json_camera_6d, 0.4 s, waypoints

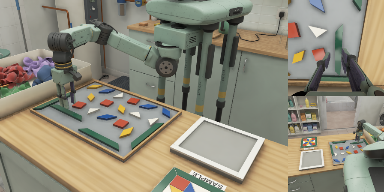R -306 21 1069, -1 89 46, -58 37 -72, 33. Base. Camera 576, 1 -89 -46
{"arm": {"position": [-0.306, 0.021, 1.069], "rotation": [0.815, 0.273, -0.512, -0.580, 0.373, -0.724], "gripper": 0.033}, "base": [0.000, 0.000, 0.000]}

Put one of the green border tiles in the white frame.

{"arm": {"position": [-0.317, 0.033, 1.074], "rotation": [0.804, 0.279, -0.526, -0.595, 0.359, -0.719], "gripper": 0.033}, "base": [0.000, 0.000, 0.000]}
